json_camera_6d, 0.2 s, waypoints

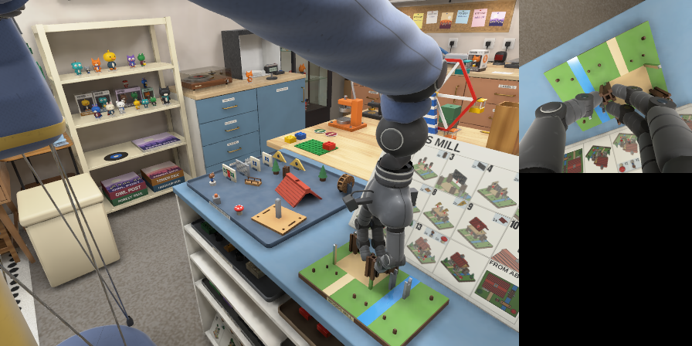R 234 168 648, 3 88 47, -13 -47 87, 9, tips 0 -16 176, 15 18 178, -15 11 176. Camera 544, -7 -90 -43
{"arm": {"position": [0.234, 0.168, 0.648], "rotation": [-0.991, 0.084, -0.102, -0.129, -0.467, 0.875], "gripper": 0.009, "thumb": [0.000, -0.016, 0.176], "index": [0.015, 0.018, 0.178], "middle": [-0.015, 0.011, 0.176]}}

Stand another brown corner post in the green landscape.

{"arm": {"position": [0.234, 0.173, 0.651], "rotation": [-0.991, 0.082, -0.104, -0.130, -0.461, 0.878], "gripper": 0.000, "thumb": [0.000, -0.012, 0.174], "index": [0.015, 0.009, 0.175], "middle": [-0.015, 0.011, 0.176]}}
